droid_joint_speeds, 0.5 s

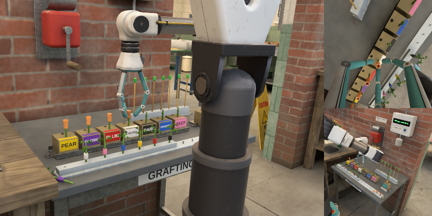R joints 60 26 -86 110 61 -90 -104, 472 -5 102, 0 0 -100, -99 -12 0, 28, tips 0 -20 200, 18 10 200, -17 10 199. Torso joints 463. Camera -446 414 401, 83 -49 -27, -50 -86 5

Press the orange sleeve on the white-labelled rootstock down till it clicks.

[0.04, 0.04, 0.04, 0.16, 0.06, -0.09, 0.09, 0.84, 0.000, 0.000, 0.000, 0.000, 0.000, 0.000, 0.000, 0.000, 0.000, 0.000]
